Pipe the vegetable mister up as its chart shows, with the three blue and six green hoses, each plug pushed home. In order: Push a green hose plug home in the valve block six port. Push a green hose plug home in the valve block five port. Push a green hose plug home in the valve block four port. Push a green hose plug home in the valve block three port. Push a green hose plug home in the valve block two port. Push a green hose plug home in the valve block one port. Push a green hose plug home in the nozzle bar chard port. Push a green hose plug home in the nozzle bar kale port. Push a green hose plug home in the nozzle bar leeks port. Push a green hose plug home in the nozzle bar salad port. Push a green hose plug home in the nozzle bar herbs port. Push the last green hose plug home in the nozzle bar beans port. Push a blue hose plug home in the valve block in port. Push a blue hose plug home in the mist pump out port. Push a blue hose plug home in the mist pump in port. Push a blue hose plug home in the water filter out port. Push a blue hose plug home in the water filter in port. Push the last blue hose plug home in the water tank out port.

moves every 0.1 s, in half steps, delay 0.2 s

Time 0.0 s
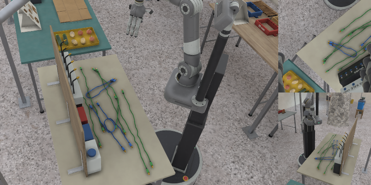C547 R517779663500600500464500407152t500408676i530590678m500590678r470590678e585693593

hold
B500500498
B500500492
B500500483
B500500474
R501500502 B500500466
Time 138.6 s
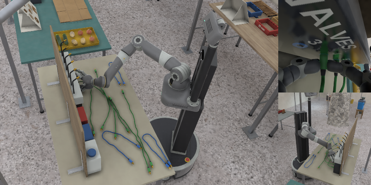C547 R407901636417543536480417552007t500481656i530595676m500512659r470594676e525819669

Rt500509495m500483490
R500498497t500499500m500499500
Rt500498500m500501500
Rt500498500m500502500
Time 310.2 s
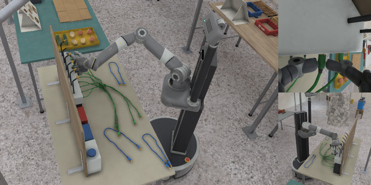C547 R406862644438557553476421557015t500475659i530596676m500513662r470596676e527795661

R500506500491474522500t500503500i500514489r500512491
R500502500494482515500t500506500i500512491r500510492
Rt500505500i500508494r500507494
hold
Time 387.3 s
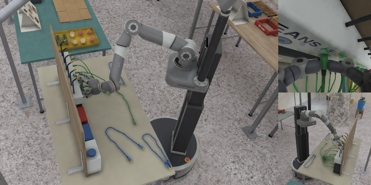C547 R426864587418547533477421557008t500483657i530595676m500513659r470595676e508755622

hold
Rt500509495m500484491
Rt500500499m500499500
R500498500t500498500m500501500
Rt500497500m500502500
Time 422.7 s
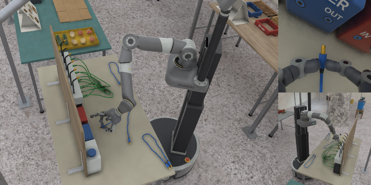C547 R467899532440579492443464574006t500480657i530595676m500510661r470594677e504769602

R466498544509530506500e501508482
R468498550515522506500e500510487
R467502558519514505500t500518489i500499500m500472480
R467504563524508505500t500518488m500472479
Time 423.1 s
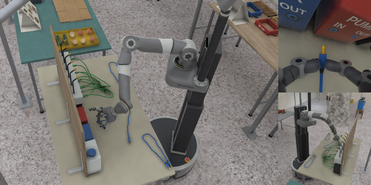C547 R459898542437577511464458583006t500480657i530595676m500510661r470594677e505770599

R470504566526506505500t500515490i500498501m500476483r500498501
R470504566529504505500t500514491i500499501m500477484r500499500
R470504566529504505500t500516490i500500501m500474482e500516487
R468504567526504505500t500518488i500501500m500472479r500501499e498524491
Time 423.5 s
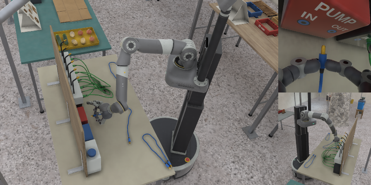C547 R452899557435571529471442576006t500480657i530593677m500510661r470593677e505771596

R469504569526506505500t500519488m500471478e499524488
R470504566528506507500t500516490i500499500m500475482r500499500e500524487
R472504562526504505500t500515490m500476483r500500501
R476504551521504504500t500517489i500500499m500473481
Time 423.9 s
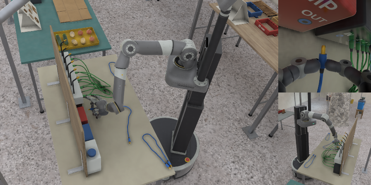C547 R445900572434561545476427563006t500480657i530594677m500510661r470594676e505774594

R481500537515504503500i500501500m500474481
R491502522510502503500t500515491m500476484r500499500
R499500508t500512493i500497501m500481488r500498500
Rt500509495m500486492
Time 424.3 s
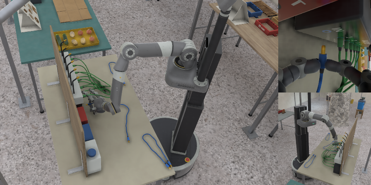C547 R440900583434552554479418553006t500480657i530594677m500510661r470594677e505779592

Ri500499500
R500500500i500502499r500501500
hold
Ri500503499r500502499
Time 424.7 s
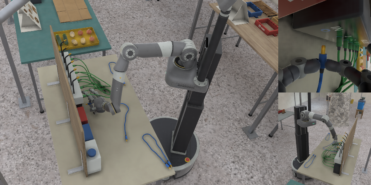C547 R440900583434551555480417552007t500480657i530592677m500510661r470593677e505780592

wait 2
R489500499502500499500
R479500499502502496500
R475500497501502494500
R478498497501502494500
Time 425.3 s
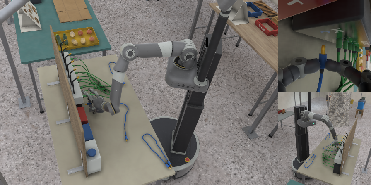C547 R439900583434551555479417552007t500480657i530594676m500510661r470594676e505780592

R483498498
R486500495
R489500496500498500500
R492500496
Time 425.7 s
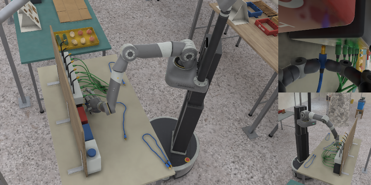C547 R434900582437553557477417552007t500480657i530594676m500510661r470594676e505782592

R493500498
R495500496
R496498495
R498496494
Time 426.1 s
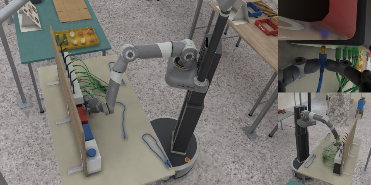C547 R432900582436553556477417551007t500480657i530595676m500510661r470594676e505783592

R498496494t500510494m500485491
R498496494t500512492m500481488r500501500
R495496494t500514491m500479486
R492498493t500516490m500476483
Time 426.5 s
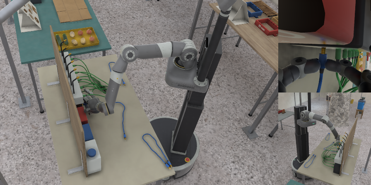C547 R432900581437553556477417551007t500480657i530595676m500510661r470594676e505783591

R488498494t500517489m500473481
R488498494t500519487m500471478
R491498494
R495498496
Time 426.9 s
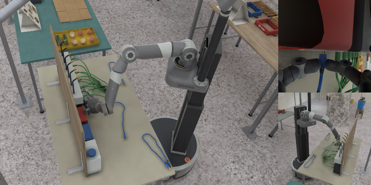C547 R431900580437553556477417552007t500480657i530595676m500510661r470595676e505783591

hold
hold
hold
R498498497500500500500t500510494m500483490
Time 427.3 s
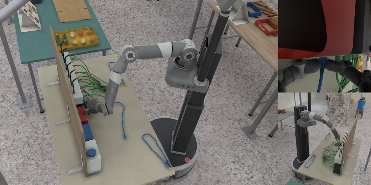C547 R431900580437553556477418552007t500480657i530595676m500510661r470595676e505783591

R499498498t500500499m500499500e498500504
Rt500498500m500501500e496500505
R500498500500498503500t500497500m500503500
R500502503498492507500t500496500m500504500
R501504504496484511500t500494500i500509496m500510499r500508496
R500504507494480515500t500497501i500519490m500507499r500517491
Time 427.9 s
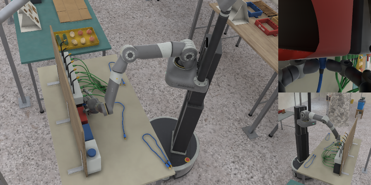C547 R431900580436553556477417552010t500479657i530595676m500512662r470595676e505783591

R501502504495480516500t500501501i500522486r500522486
R501504504495480516500t500503500i500518487m500501499
R501506504494480515500t500503500i500512491r500513490
R501504504496488508500i500508494r500508493
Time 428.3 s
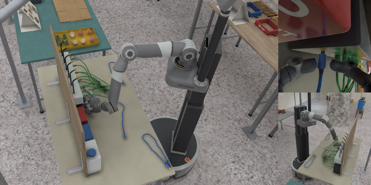C547 R430900581424547545479417552021t500475658i530611668m500520661r470610668e505782593

Rr500506495
hold
Rt500500501i500503497m500496500
Rm500495500
